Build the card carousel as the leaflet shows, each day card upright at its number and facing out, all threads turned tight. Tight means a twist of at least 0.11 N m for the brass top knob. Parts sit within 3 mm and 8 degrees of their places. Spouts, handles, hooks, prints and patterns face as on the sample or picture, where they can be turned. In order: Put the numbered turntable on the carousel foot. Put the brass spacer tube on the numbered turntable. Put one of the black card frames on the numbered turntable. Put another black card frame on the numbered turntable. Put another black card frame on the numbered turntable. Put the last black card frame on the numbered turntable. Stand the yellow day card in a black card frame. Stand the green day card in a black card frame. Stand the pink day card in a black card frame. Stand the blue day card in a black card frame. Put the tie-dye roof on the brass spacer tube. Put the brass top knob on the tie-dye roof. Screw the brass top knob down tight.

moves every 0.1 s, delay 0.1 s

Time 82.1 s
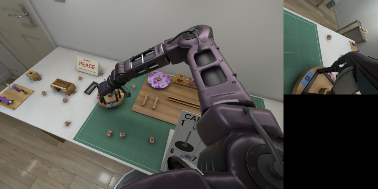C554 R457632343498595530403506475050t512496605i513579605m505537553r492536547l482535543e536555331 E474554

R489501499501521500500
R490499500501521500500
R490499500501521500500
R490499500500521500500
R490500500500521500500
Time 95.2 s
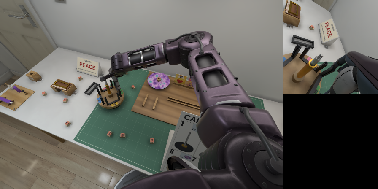C554 R464626362503600495452506588051t512495605i512581606m505538554r492536547l482535543e537557331 E474554

hold
Rt500510502i501489502m500500499l500501499
hold
hold
R500502498500500499500
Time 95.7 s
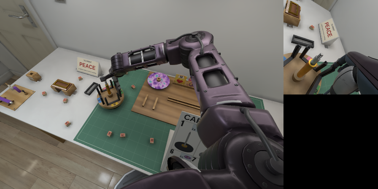C554 R464626362503600495452506588052t512495605i513581606m505538553r492536547l481536543e537557331 E474554

R500504497501500498500
R500504497
R499503498
R500503499
R500503499
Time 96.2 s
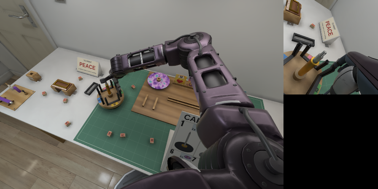C554 R465628361504600496452506588052t512495605i513580606m505538553r492536547l481536543e536558331 E474554

R500502499
R499502499
hold
hold
hold
